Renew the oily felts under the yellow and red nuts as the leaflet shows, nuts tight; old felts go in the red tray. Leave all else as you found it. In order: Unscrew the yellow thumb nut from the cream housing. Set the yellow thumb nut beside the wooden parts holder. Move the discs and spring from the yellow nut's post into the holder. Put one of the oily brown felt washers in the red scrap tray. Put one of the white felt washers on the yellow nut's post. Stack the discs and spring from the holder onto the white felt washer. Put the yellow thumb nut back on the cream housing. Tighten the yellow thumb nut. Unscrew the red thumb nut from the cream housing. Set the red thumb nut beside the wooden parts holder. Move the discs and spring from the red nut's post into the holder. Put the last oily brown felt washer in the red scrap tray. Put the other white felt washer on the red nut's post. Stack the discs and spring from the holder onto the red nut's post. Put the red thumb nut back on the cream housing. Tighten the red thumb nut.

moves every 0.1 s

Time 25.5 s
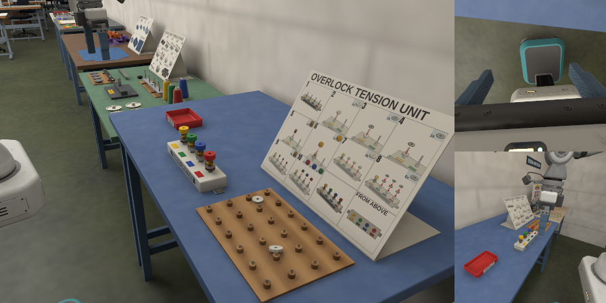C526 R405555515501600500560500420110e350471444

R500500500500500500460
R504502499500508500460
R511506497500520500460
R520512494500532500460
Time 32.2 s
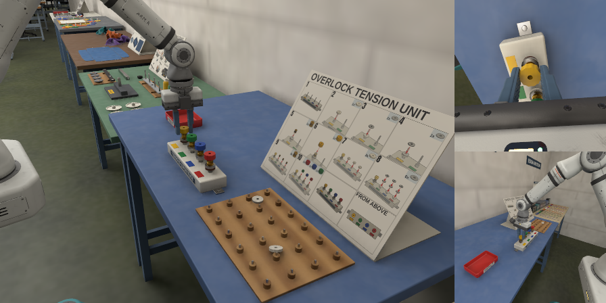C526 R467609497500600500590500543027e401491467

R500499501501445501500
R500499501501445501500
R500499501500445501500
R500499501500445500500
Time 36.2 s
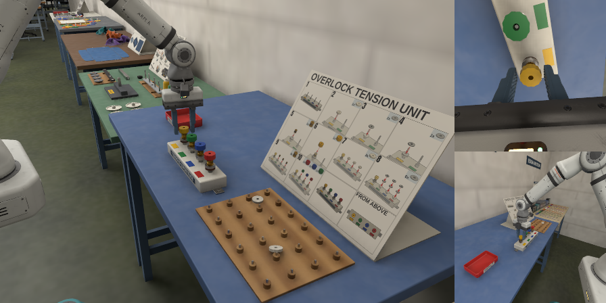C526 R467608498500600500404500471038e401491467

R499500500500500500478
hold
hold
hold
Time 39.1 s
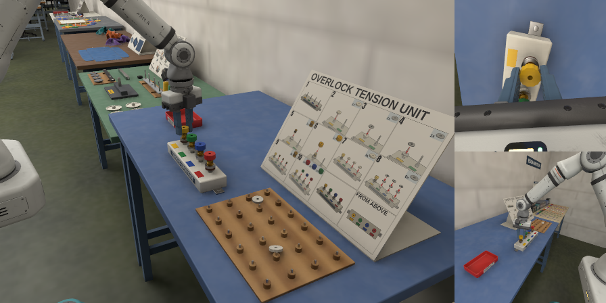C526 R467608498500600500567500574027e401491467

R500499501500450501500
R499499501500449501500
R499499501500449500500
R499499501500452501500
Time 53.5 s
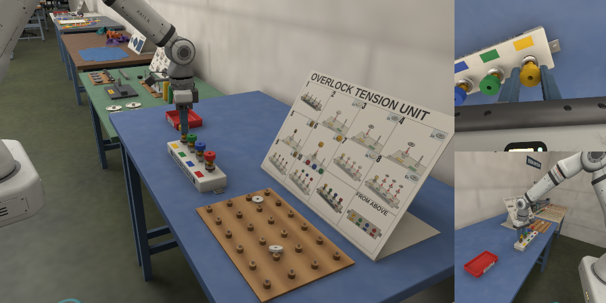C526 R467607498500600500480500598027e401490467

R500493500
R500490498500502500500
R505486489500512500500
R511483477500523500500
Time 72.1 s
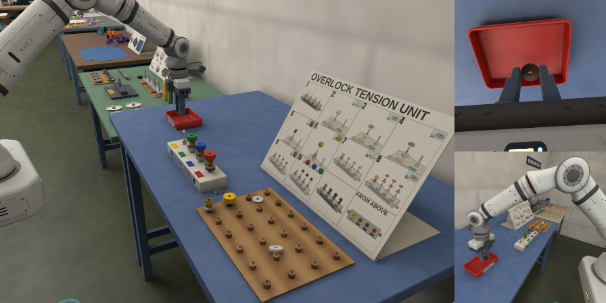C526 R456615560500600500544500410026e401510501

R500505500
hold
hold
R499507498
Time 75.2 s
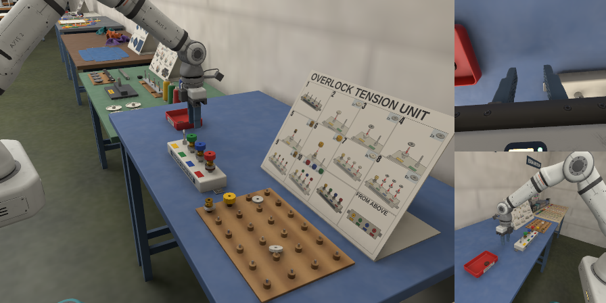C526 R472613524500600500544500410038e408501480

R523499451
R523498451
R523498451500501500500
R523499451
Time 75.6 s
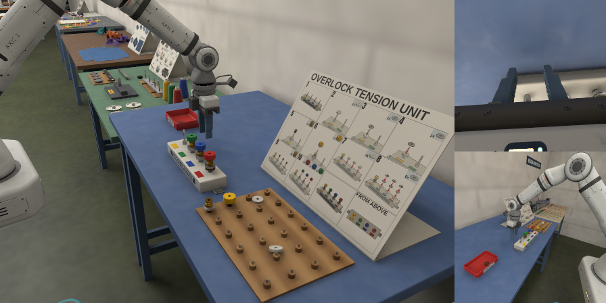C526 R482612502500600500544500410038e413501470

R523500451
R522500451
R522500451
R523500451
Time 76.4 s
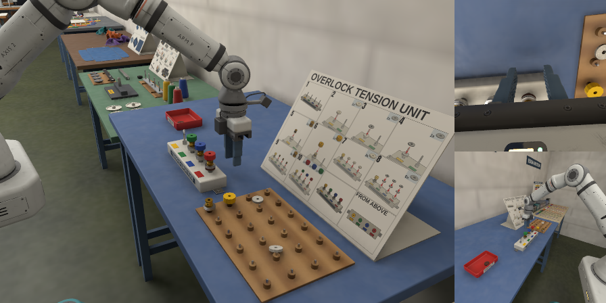C526 R504613456500600500543500410038e424507449

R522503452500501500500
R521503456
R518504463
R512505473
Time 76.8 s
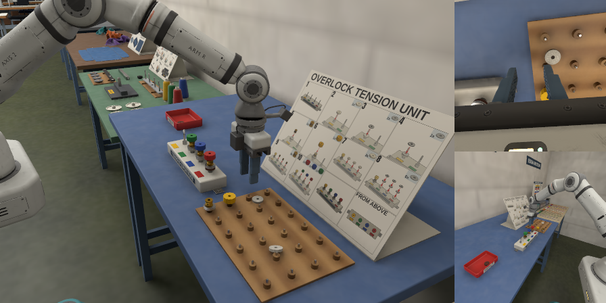C526 R513614437499600501542501409038e430514440

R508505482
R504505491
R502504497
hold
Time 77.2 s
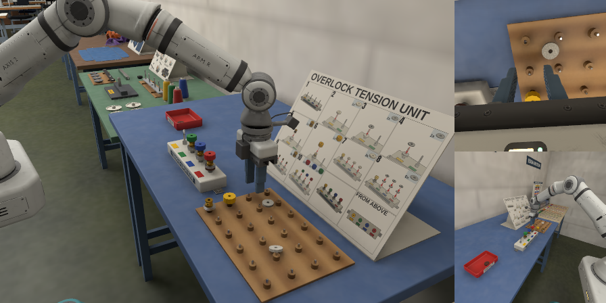C526 R515616432499600500542500409038e432517437

hold
R499500500
hold
R500499500500501500500
R504494498500504500500
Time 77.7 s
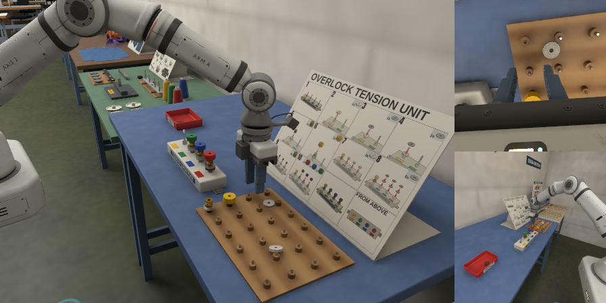C526 R515616432500600500541500409038e432517437

R508490495500507500500
R516494489500511500500
R522501485500513500500
R518509488500512500500
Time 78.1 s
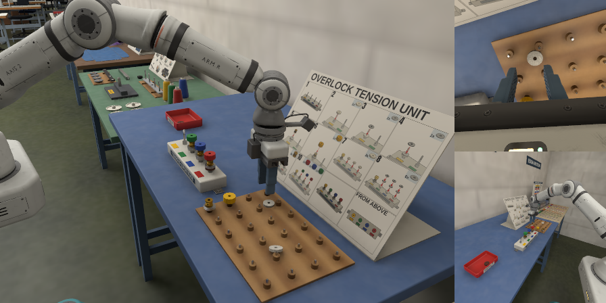C526 R521614428499600500528500404038e435522435

R510511494500509500500
R503508498499505500500
R501505499
R500503500
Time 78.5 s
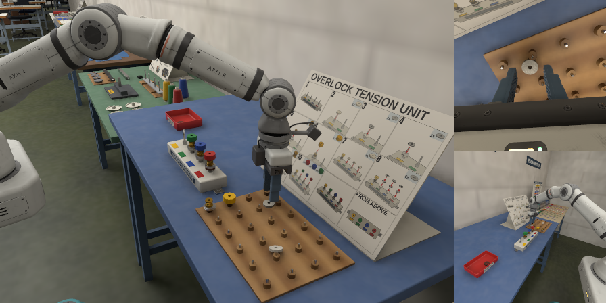C526 R524618426499600500519500402038e437527434

hold
hold
R498507500
R497513500
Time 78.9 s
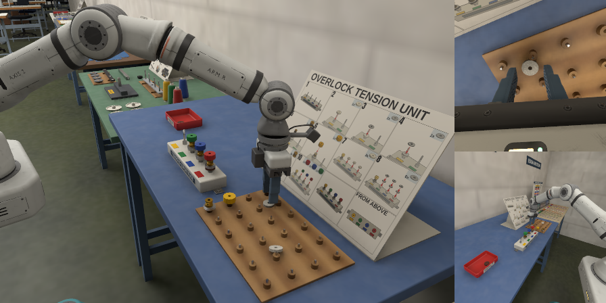C526 R523620427499600499519500402038e438527434

R498514500
R499512500
R499508500
R500503500
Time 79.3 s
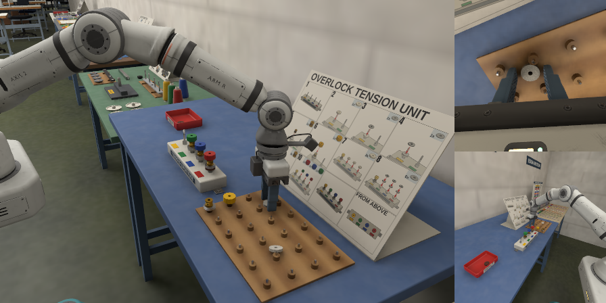C526 R523625427499600500519500402038e438529434

hold
R500500500500500499462
hold
hold
hold
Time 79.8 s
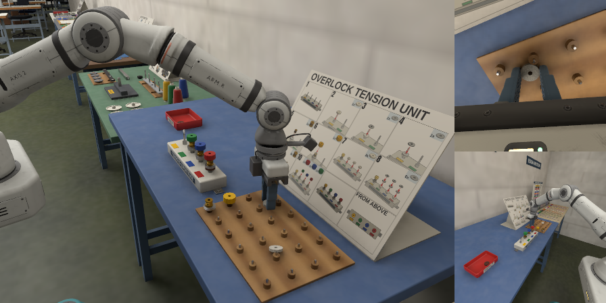C526 R523625427500600500519500402026e438529434

hold
hold
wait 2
R500497500
R500493500
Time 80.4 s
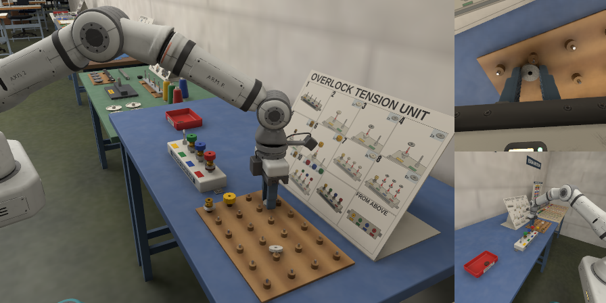C526 R523624427500600500519500402025e438528434

R500487500
R499481501
R495474506501499501500
R489468513500498501500
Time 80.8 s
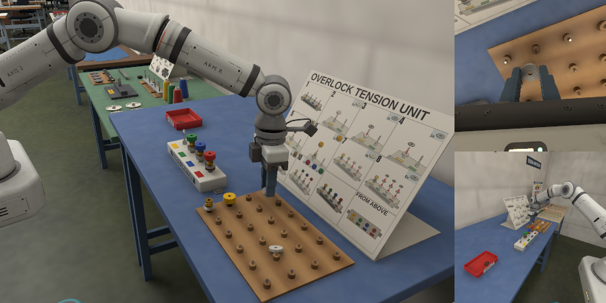C526 R522615428500600500520500402025e436524435

R480468525500497500500
R471472536500496500500
R466478542500496500500
R465483544500496501500
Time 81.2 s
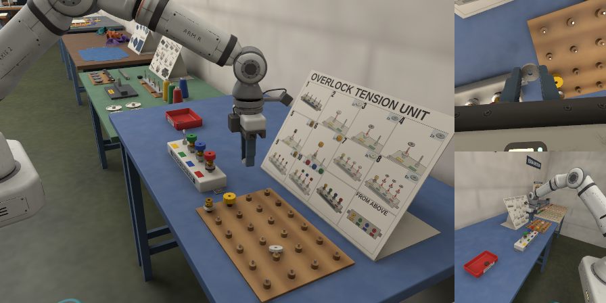C526 R509604444501600500526499403025e426508442

R464487544500496501500
R464490545500496501500
R463492545501495500500
R463494545501495500500
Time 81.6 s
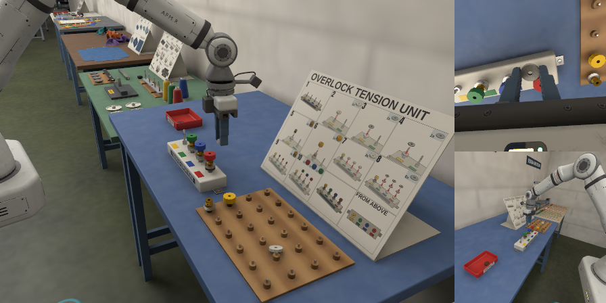C526 R495600461500600500532500405025e414497451

R464496545500496501500
R464498546500496501500
R464501546500496500500
R464502544501496500500
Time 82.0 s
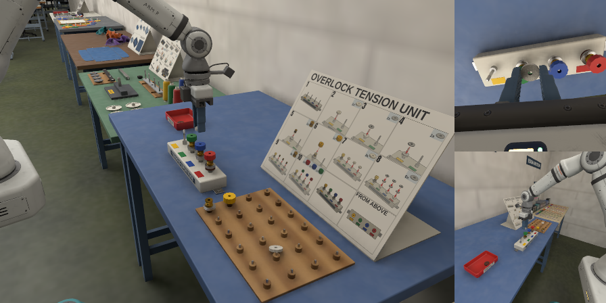C526 R477599484500600499538499408025e404490459

R467504539501496501500
R473507533500496501500
R481510524500496500500
R488510515501497500500
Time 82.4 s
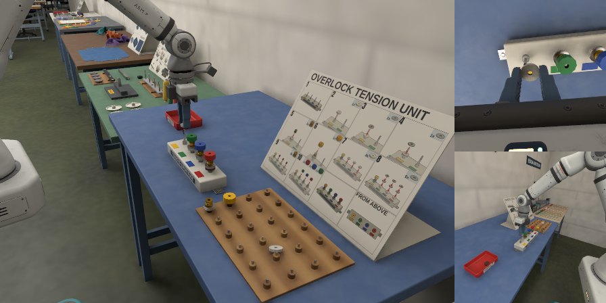C526 R467603497500600499543499410025e399488465

R494508507
R499505502
R500503500
hold
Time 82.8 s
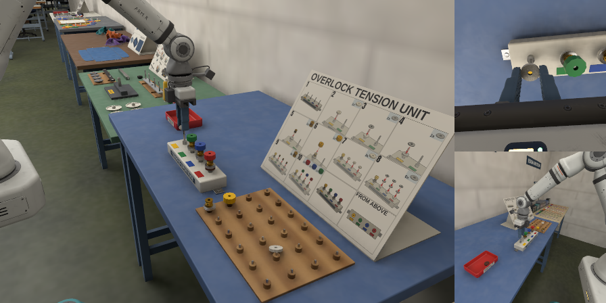C526 R466605498500600500544500410025e399489466

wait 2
R500501499
R501502499
R500503500
R500503500
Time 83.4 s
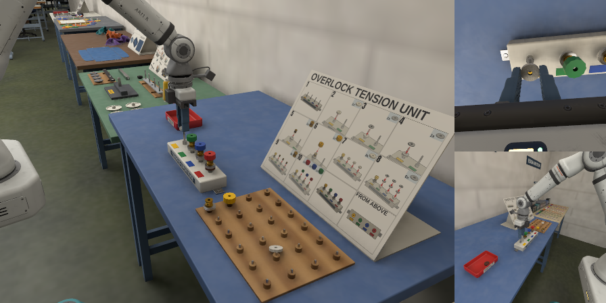C526 R466606498500600500544500410025e400489467

R500503500
R500503500
hold
hold
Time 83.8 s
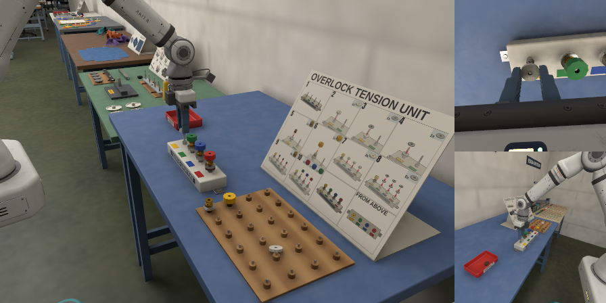C526 R466607498500600500544500410025e401490467

hold
R500504499
R500508499
R500511500
R500512500
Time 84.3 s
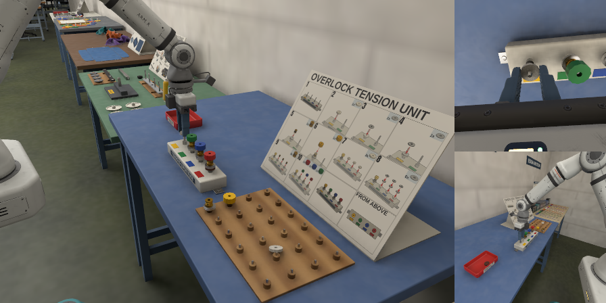C526 R466609497500600500544500410025e402491467

R500513500
R500512500
R500508500
R500504500
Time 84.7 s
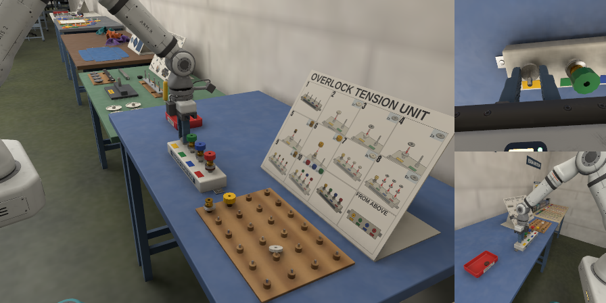C526 R466615498500600500544500410025e404493469

hold
hold
hold
R499500500500500500514
R500500500500500500513
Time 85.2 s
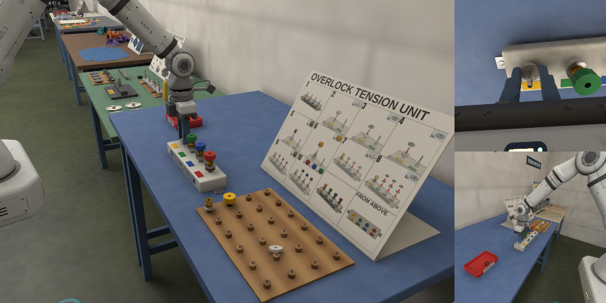C526 R466615498500600500544500410027e404493469

hold
hold
R500495500
R499488500
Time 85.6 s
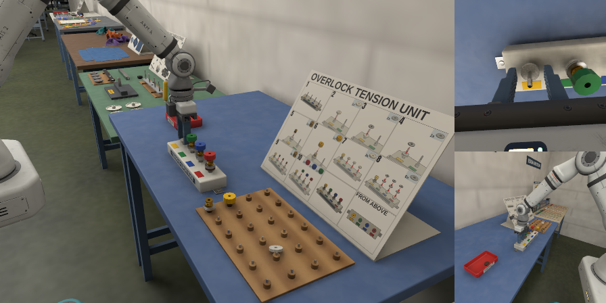C526 R466615498500600500544500410038e404493469

R500479500
R500470500
R502469494
R504473484
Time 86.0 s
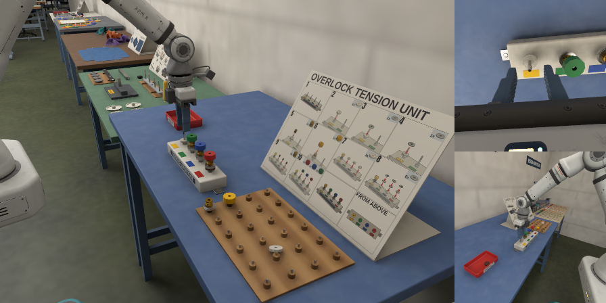C526 R467603497500600500544500410038e399489466

R508481471
R512487459
R514493452
R514497450
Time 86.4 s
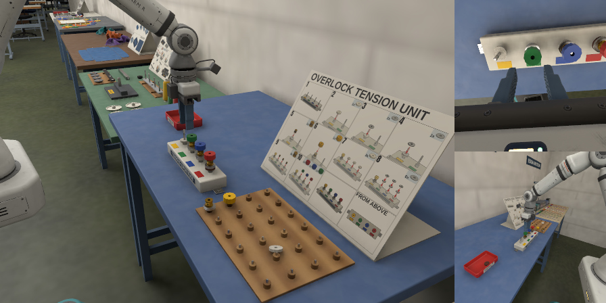C526 R471597480500600501544501410038e398486458

R513500450
R514502450
R514504450
R514506451
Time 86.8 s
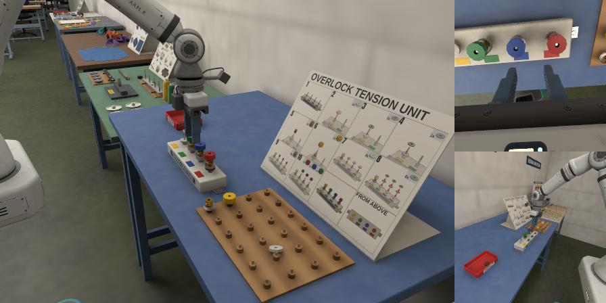C526 R477598461500600501544501410038e401487449

R514508451
R514511451
R514513452
R513516453
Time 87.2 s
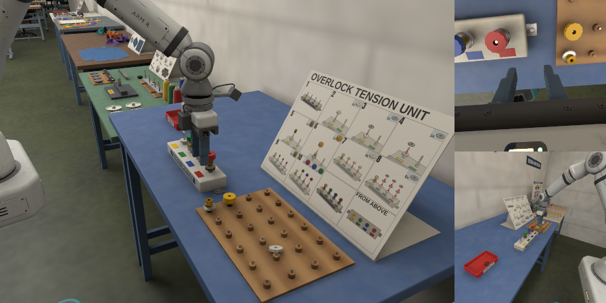C526 R484602437499600500544501410038e407491440

R512518457
R510521465
R507522476
R504519486
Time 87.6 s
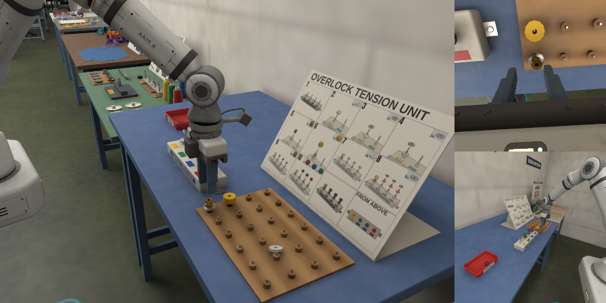C526 R488610423499600500544501410038e414497432

R501514494
R500508499
R500504500
hold
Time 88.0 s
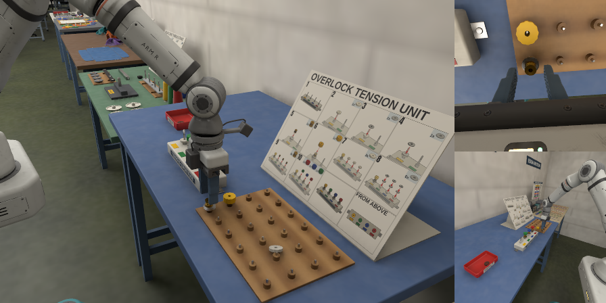C526 R489615420500600500544500410038e417499431

hold
hold
R500507500
R500514500
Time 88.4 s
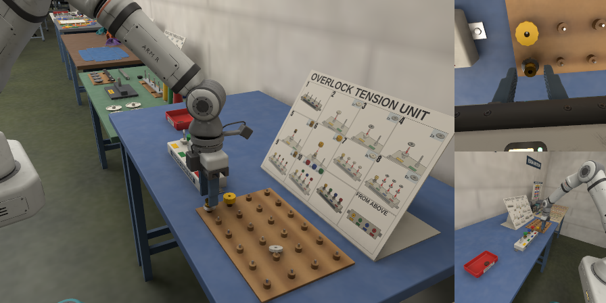C526 R489617420500600500544500410038e417500431

R500516500
R500513500
R500508500
R500504500
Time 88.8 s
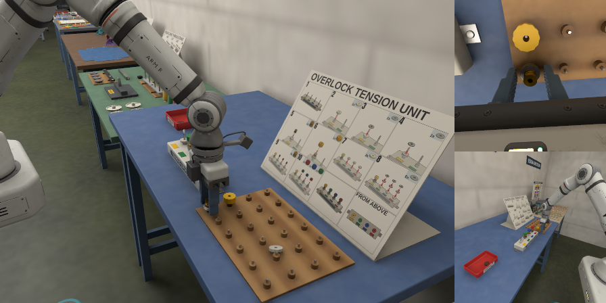C526 R489623420500600500544500410038e420502431

hold
hold
R500499500500500500484
hold
hold
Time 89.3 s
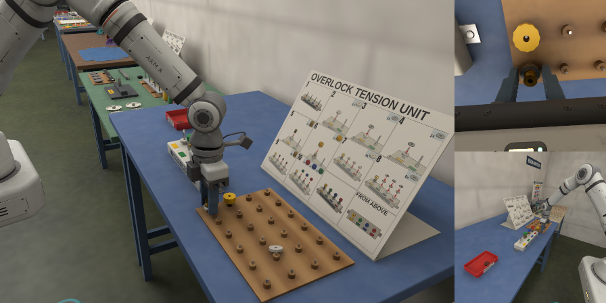C526 R489623420500600500544500410029e420503431

R500500500
hold
hold
R500497500500500500494
R500493500
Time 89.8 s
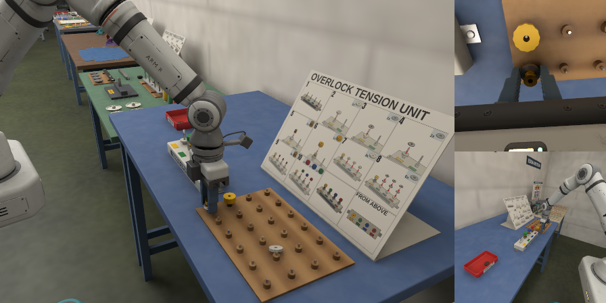C526 R489622420500600500544500410027e420502431

R500486500
R500481501
R498475506
R496470513
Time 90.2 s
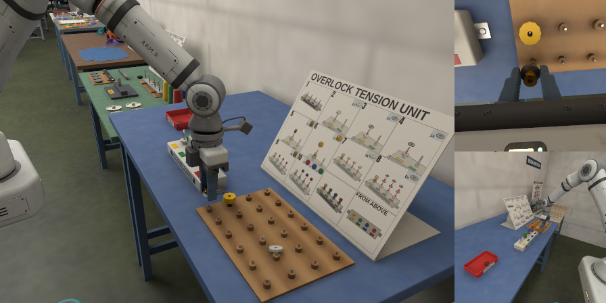C526 R488613422500600500544500410027e416498432

R493470523
R491474532
R489479538
R488483541
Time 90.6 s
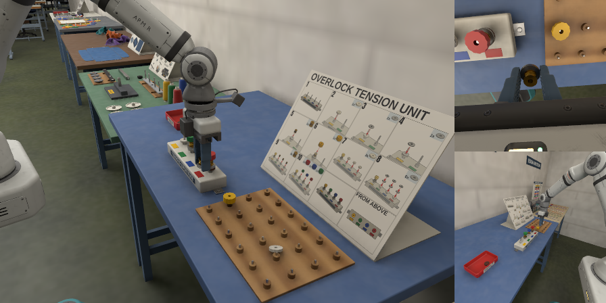C526 R485603434500600500544500410027e408492439

R488487542
R488490543
R488492543
R487493543
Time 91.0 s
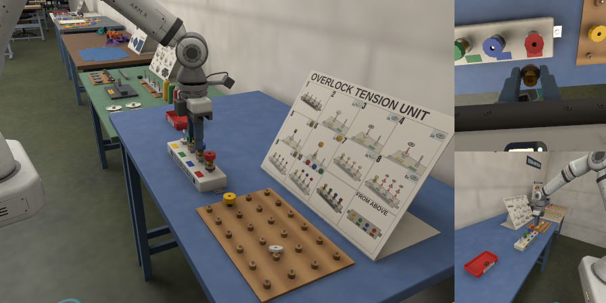C526 R479598455500600500544500410027e402488447

R487495544
R488497544
R488498544
R488500543
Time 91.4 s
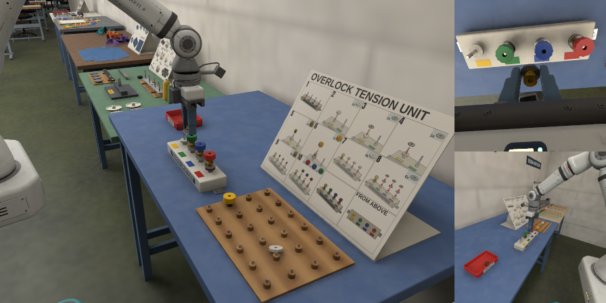C526 R473597474500600500544500410027e399486454

R487503543
R487505543
R489508540
R491511535
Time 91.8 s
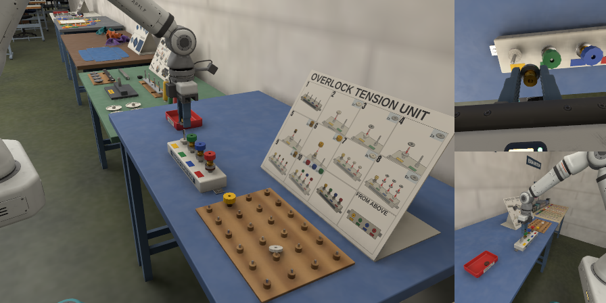C526 R468600492500600500544500410027e398487462

R494513524
R496514513
R498510505
R499505501
